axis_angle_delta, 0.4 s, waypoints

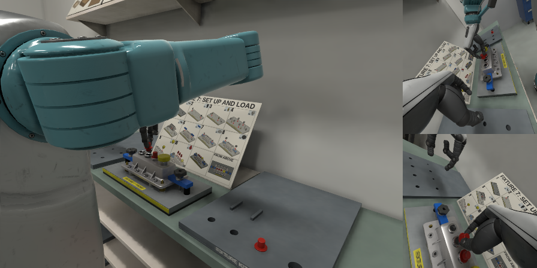R 458 50 131, -1 0 -100, 95 32 -1, 3, tips 15 33 124, 16 57 126, 7 45 63. L 491 273 174, 0 0 -100, -40 92 0, 30, tips 15 -16 124, 15 -78 125, 7 -44 74. Base. Camera -76 -456 355, 84 49 -25, 51 -86 4

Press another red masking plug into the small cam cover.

right position: -0.1 0.1 -0.2; rotation: 0.61 -0.74 -0.30 0.4; gripper: 0.0; thumb: 0.2 1.3 -0.4; index: 0.2 -1.4 -0.5; middle: 0.0 0.0 0.0
left position: 0.0 0.0 0.0; gripper: 2.9; thumb: 0.0 0.0 0.0; index: -0.1 0.0 0.0; middle: 0.0 0.0 0.0
base: 0.0 0.0 0.0
